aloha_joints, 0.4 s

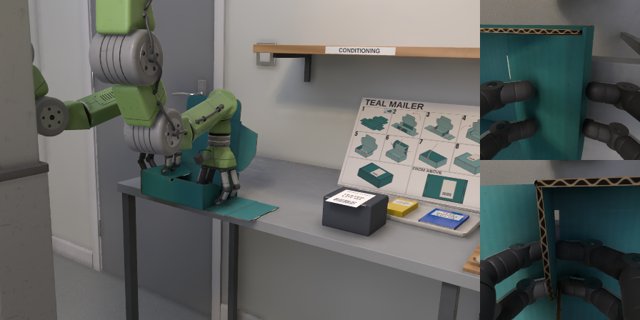R joints -12 -4 22 82 133 130 55, 442 -122 811, -5 -2 -100, 0 100 -2, 0, tips 15 -11 141, 18 2 132, -18 6 133, -18 -8 134. L joints -8 -7 23 90 149 131 53, 440 81 850, 0 -27 -96, 3 96 -27, 39, tips 18 27 131, 18 -28 130, -18 -27 130, -18 27 131. Torso joints 773. Base. Camera -557 -908 1211, 79 57 -22, 58 -81 2
[-0.132, -0.121, 0.399, 1.576, 2.598, 2.279, 0.923, 0.31, 0.018, 0.027, 0.131, 0.018, -0.028, 0.130, -0.018, -0.027, 0.130, -0.018, 0.027, 0.131, -0.211, -0.064, 0.379, 1.436, 2.318, 2.265, 0.967, 0.00, 0.015, -0.011, 0.141, 0.018, 0.002, 0.132, -0.018, 0.006, 0.133, -0.018, -0.008, 0.134, 0.773, 0.000, 0.000, 0.000]

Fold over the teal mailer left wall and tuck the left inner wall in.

[-0.239, -0.151, 0.357, 1.575, 2.495, 2.178, 1.044, 0.20, 0.018, 0.021, 0.128, 0.018, -0.020, 0.128, -0.018, -0.019, 0.128, -0.018, 0.018, 0.127, -0.209, -0.065, 0.368, 1.439, 2.341, 2.240, 0.981, 0.00, 0.015, -0.003, 0.139, 0.018, -0.004, 0.128, -0.018, -0.002, 0.128, -0.018, 0.002, 0.128, 0.772, 0.000, 0.000, 0.000]
